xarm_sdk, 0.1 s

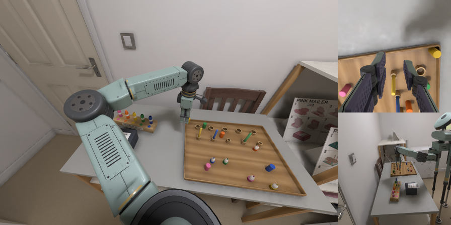R 673 -18 157, 0 1 -100, 99 -16 0, 28. Base. Camera 239 11 580, 73 10 -67, 13 -99 0
arm.set_servo_cartesian([673.4, -18.2, 156.8, -179.8, -0.4, 80.9])
arm.set_gripper_position(198)
base.move(0.0, 0.0, 0.0)

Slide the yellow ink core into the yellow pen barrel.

arm.set_servo_cartesian([663.9, -68.9, 151.8, -179.8, -0.1, 80.9])
